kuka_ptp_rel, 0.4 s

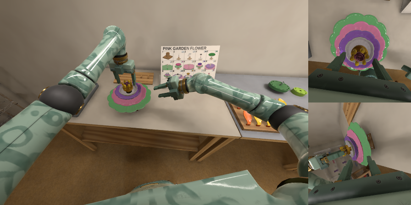R joints 56 50 -61 108 96 -42 79, 522 -100 178, 40 77 -49, -22 -44 -87, 43. L joints 81 -3 -44 45 97 -138 66, 605 63 200, 1 0 -100, -35 -94 0, 80. Torso joints 367. Base. Camera 133 -13 551, 65 -11 -76, -16 -99 0

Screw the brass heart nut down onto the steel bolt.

R: PTP_REL {A1 0.01, A2 -0.03, A3 0.04, A4 -0.18, A5 0.27, A6 -0.02, A7 -0.25}
R: GRIP(76.9)
L: PTP_REL {A1 8.55, A2 10.18, A3 -16.24, A4 17.26, A5 30.30, A6 -6.21, A7 20.11}
